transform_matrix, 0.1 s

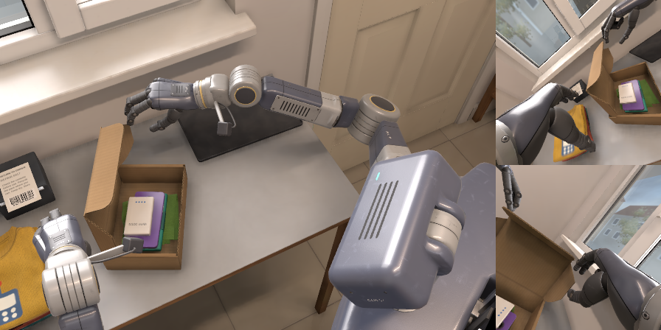R 649 -124 227, 50 40 -76, 60 47 64, 39, tips 15 20 125, 24 74 126, 6 75 125, -10 40 66, -21 39 60. L 542 170 242, 20 -10 -98, -88 43 -22, 96, tips 15 10 124, 21 -103 125, 4 -104 125, -13 -105 122, -28 -102 103. Base. Camera 42 340 1142, 33 -46 -83, -81 -58 0
right matrix: -0.624 0.599 0.502 0.649 0.782 0.475 0.404 -0.124 0.004 0.645 -0.764 0.227; gripper: 0.039; thumb: 0.015 0.020 0.125; index: 0.024 0.074 0.126; middle: 0.006 0.075 0.125; ring: -0.010 0.040 0.066; little: -0.021 0.039 0.060
left matrix: -0.438 -0.877 0.196 0.542 -0.899 0.428 -0.096 0.170 0.000 -0.218 -0.976 0.242; gripper: 0.096; thumb: 0.015 0.010 0.124; index: 0.021 -0.103 0.125; middle: 0.004 -0.104 0.125; ring: -0.013 -0.105 0.122; little: -0.028 -0.102 0.103
base: 0.000 0.000 0.000

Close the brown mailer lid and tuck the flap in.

right matrix: -0.650 0.645 0.401 0.675 0.760 0.549 0.349 -0.133 0.006 0.532 -0.847 0.224; gripper: 0.040; index: 0.024 0.075 0.126; middle: 0.007 0.075 0.125
left matrix: -0.406 -0.880 0.244 0.548 -0.914 0.392 -0.107 0.160 -0.001 -0.267 -0.964 0.239; index: 0.021 -0.105 0.125; ring: -0.013 -0.104 0.122; little: -0.029 -0.102 0.104
